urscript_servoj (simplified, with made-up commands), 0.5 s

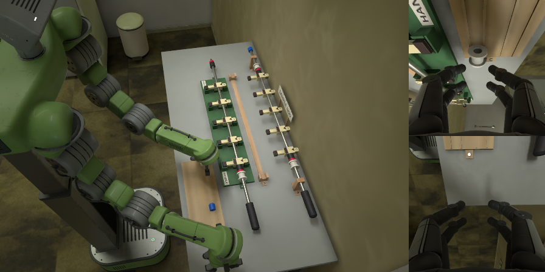R joints 36 7 46 63 113 157 76, 460 -469 137, 0 2 -100, 100 1 0, 41, tips 19 -29 146, 18 29 147, -18 29 146, -18 -29 146. L joints -40 16 33 50 90 152 144, 477 -1 75, 4 50 -86, -100 8 0, 40, tips 18 28 146, 18 -28 146, -18 -28 146, -18 27 146. Torso joints 795. Base. Camera 373 -697 1231, 8 56 -82, 99 -17 -1
right: servoj([0.6297, 0.1188, 0.8007, 1.0957, 1.9794, 2.7360, 1.3311])
right: rq_move(171)
right: set_thumb([0.019, -0.029, 0.146])
right: set_index([0.018, 0.029, 0.147])
right: set_middle([-0.018, 0.029, 0.146])
right: set_ring([-0.018, -0.029, 0.146])
left: servoj([-0.6998, 0.2719, 0.5764, 0.8647, 1.5672, 2.6504, 2.5205])
left: rq_move(174)
left: set_thumb([0.018, 0.028, 0.146])
left: set_index([0.018, -0.028, 0.146])
left: set_middle([-0.018, -0.028, 0.146])
left: set_ring([-0.018, 0.027, 0.146])
set_torso([0.795])
set_base([0.000, 0.000, 0.0000])

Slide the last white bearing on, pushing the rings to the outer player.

right: set_thumb([0.018, -0.028, 0.146])
right: set_index([0.018, 0.029, 0.146])
left: servoj([-0.6949, 0.2977, 0.4837, 0.9029, 1.6403, 2.5776, 2.5924])
left: set_ring([-0.018, 0.028, 0.146])
